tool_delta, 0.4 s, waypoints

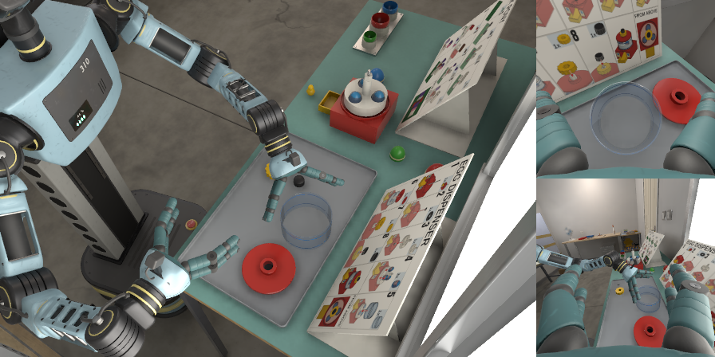R -171 731 382, 52 7 85, 84 13 -53, 112, tips 19 -66 131, 19 66 131, -19 66 131, -19 -66 131. L 16 949 546, 38 60 -71, -88 0 -47, 112, tips 19 95 113, 19 -94 113, -19 -93 114, -19 93 115. Base. Camera 1061, -6 83 55, 100 7 0

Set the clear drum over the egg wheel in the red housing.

R500500501500500500500 L480500515501500500500t500487509i500513508m500512507r500488507 B500500500
